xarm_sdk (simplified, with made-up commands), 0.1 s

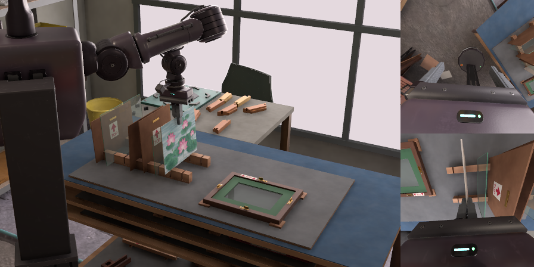R 340 -483 200, -4 -4 -100, 70 71 -6, 1. L 429 118 443, 0 0 -100, 0 -100 0, 110. Base. Camera -1498 -44 1005, 88 -25 -41, -27 -96 0
right.set_servo_cartesian([339.6, -483.1, 199.5, -176.4, 0.0, 135.6])
right.set_gripper_position(11)
left.set_servo_cartesian([429.0, 118.3, 442.6, -180.0, 0.2, 0.0])
left.set_gripper_position(850)
base.move(0.0, 0.0, 0.0)

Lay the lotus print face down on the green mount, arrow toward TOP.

right.set_servo_cartesian([328.2, -494.3, 221.6, -181.0, -0.2, 136.6])
right.set_gripper_position(3)
left.set_servo_cartesian([428.0, 118.7, 442.9, -180.0, 0.1, 0.0])
base.move(0.0, 0.1, 0.0)
